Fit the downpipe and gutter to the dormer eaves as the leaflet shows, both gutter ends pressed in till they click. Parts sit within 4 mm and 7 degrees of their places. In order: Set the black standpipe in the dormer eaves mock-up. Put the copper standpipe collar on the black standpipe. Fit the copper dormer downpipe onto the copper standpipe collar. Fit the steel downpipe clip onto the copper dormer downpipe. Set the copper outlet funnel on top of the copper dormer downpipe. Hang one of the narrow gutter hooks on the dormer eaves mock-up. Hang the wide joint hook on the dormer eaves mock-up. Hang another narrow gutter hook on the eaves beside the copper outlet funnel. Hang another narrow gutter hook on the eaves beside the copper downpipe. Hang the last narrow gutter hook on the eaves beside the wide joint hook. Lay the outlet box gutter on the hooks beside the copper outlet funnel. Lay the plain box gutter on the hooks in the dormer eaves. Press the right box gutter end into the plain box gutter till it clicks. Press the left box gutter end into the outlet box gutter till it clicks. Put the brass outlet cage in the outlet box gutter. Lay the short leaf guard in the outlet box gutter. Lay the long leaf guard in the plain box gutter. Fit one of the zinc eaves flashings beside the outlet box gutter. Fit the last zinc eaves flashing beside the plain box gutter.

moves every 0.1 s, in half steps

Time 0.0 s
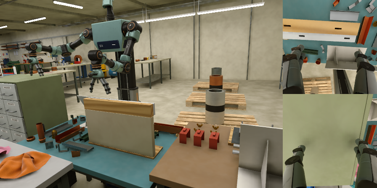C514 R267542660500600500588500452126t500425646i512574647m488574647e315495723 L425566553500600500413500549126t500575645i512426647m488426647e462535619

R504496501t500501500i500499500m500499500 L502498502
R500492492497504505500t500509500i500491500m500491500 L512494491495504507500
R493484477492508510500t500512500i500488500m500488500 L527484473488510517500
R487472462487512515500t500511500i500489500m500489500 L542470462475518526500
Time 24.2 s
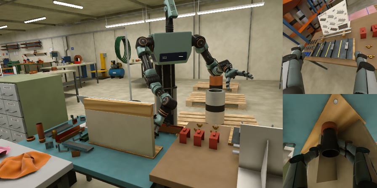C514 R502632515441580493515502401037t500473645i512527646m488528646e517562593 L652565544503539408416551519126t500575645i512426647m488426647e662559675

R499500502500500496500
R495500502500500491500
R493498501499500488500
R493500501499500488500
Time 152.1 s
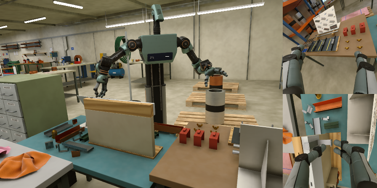C514 R421576568471595489548524584018t500482646i512518647m488517647e413535648 L628565580502539408417552520126t500575645i512426647m488426647e640559711

hold
hold
hold
R492500521497514505500t500497499i500503499m500503500
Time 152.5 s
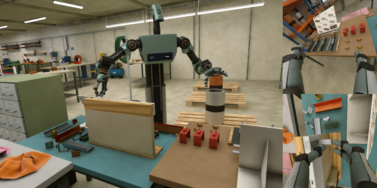C514 R421575568470595489548524584018t500482646i512518647m488517647e413534648 L628565580502539408417552520126t500575645i512426647m488426647e640559711

R480504539495528511500
R468510551495546511500i500503500m500503500
R463516553495560506500t500499500
R460524540494568499500
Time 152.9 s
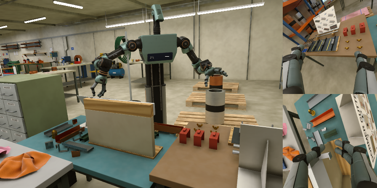C514 R414578578462593498573531561024t500479645i512521647m488520647e408527653 L628564580502539408417552520126t500575645i512426647m488426647e640559711

R461532530492572498500
R466534523487574504500
R470532525480572513500
R472532533475570519500
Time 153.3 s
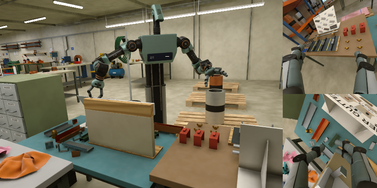C514 R406585582460591508591539513024t500479645i512521647m488520647e408528654 L628565580502539408417552520126t500575645i512426647m488426647e640559711

R471536541474568521500
R466548546480568508500
R462556546488566492500
R466550537495554482500
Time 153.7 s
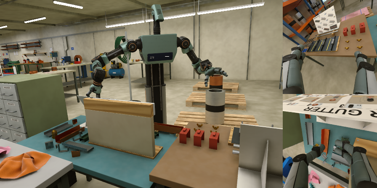C514 R399596592463592516585540466024t500479645i512521647m488520647e406525658 L628565580502539408417552520126t500575645i512426647m488426647e640559711

R474534525498540481500
R484520514499526484500
R491508509500516491500
R497502505500508496500
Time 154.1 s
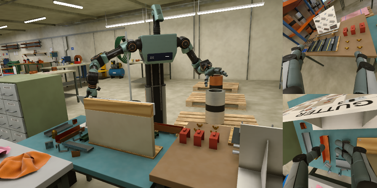C514 R396600594476595522581532451024t500479645i512521647m488520647e405523658 L628565580502539408417552520126t500575645i512426647m488426647e640559711

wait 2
R501498503
hold
B504495500
B510487501
